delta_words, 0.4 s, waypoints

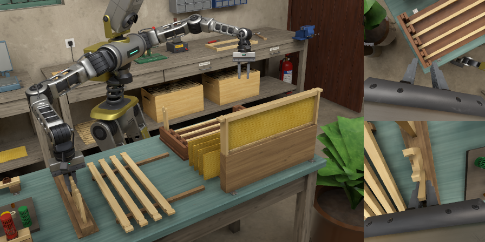R -427 700 1010, 0 100 0, -87 0 -49, 9. L 278 562 1701, -5 96 -29, -98 0 20, 30. Base. Camera 801, -3 42 91, 100 6 0

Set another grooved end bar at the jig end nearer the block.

R right 1 up 26 away 1 close 9 L right 0
